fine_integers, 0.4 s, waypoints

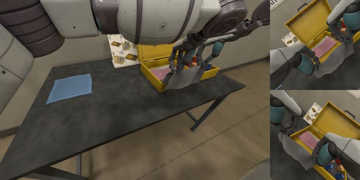R 568 -564 200, -1 1 -100, 98 21 -1, 0, tips 24 49 152, 29 68 154, 8 62 155. L 566 -385 198, 0 1 -100, -98 20 1, 0, tips 26 -51 152, 38 -67 155, 6 -63 153. Base. Head -22 42. Camera 257 -31 432, 69 -28 -67, -37 -93 0
56776,-56370,20038,-19608,-24344,24,0,2391,4923,15163,2937,6812,15369,816,6196,15472,56621,-38467,19758,-19855,24325,129,0,2564,-5136,15181,3795,-6664,15465,590,-6253,15254,0,0,0,-3835,7342

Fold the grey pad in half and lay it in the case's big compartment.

59156,-60039,18470,-19643,-24358,88,0,2590,7784,13819,2852,4906,14459,719,4958,14755,58962,-42192,18276,-19836,24337,-23,0,2565,-8126,13774,2896,-4575,14419,621,-5535,14845,1,10,-3,-3823,7342
